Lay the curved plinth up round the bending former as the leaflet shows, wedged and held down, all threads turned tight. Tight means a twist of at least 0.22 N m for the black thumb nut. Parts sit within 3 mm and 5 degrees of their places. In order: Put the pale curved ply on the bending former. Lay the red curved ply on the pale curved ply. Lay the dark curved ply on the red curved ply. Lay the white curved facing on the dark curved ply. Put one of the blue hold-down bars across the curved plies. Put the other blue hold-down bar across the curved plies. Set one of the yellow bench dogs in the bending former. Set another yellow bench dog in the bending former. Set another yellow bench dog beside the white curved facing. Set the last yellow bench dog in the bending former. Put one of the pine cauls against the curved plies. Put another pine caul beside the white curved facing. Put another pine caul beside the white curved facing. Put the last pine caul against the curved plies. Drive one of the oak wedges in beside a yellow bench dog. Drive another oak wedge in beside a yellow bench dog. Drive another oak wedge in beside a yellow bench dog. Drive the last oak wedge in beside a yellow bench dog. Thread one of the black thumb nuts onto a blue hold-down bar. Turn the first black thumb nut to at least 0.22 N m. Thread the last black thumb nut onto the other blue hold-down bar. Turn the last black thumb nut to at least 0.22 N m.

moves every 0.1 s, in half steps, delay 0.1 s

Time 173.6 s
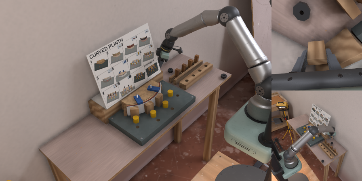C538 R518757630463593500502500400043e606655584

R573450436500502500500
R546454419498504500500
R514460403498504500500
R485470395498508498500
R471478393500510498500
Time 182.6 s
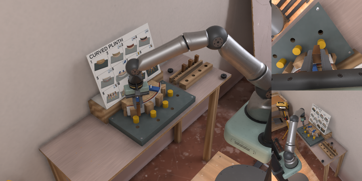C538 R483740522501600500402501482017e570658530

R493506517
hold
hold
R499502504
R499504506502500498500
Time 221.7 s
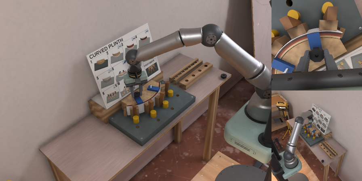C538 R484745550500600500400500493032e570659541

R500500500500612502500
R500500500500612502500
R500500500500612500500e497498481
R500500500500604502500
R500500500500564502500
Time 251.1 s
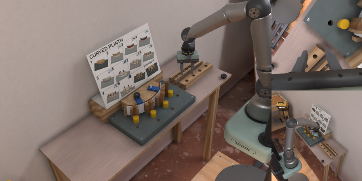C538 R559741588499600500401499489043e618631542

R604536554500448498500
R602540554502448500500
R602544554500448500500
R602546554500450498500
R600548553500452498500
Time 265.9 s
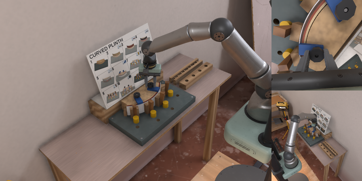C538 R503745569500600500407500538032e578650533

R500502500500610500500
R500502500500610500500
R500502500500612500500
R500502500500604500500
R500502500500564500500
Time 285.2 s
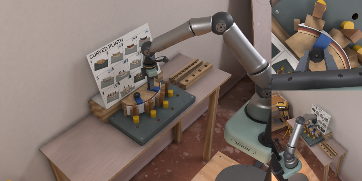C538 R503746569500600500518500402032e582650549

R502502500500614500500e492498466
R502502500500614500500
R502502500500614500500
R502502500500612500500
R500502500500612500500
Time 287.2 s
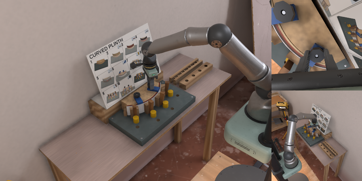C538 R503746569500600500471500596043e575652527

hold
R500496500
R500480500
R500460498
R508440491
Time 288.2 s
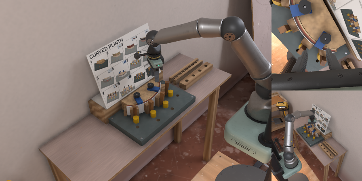C538 R512725560499600500472500596043e593640523

R535468466
R523478478
R510490488
R505496497
hold
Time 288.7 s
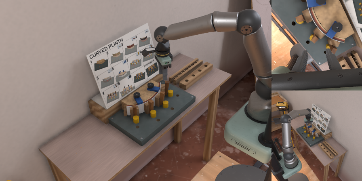C538 R519719553500600500472500596043e601636522

hold
hold
hold
hold
hold
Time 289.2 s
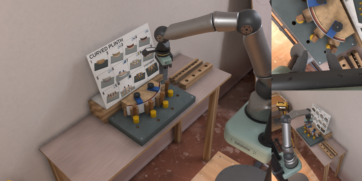C538 R519719553500600500472500596043e600636522

hold
hold
hold
hold
hold
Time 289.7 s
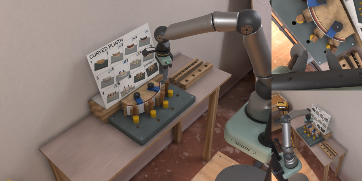C538 R519719553500600500472500596043e600636522

done
